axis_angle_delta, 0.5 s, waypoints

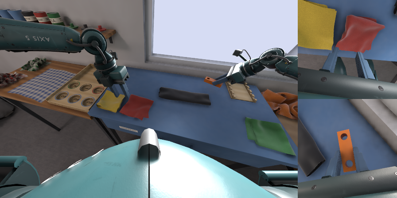R 545 -373 862, 38 44 -82, 77 -64 1, 27. L 404 117 904, -6 -19 -98, -25 -95 20, 40. Base. Head 0 49. Camera 107 0 1212, 66 0 -75, 0 -100 0

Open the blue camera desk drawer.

right position: -16.6 4.6 3.8; rotation: -0.01 0.00 1.00 34.0; gripper: 0.1
left position: 0.0 0.0 0.0
base: 0.0 0.0 0.0
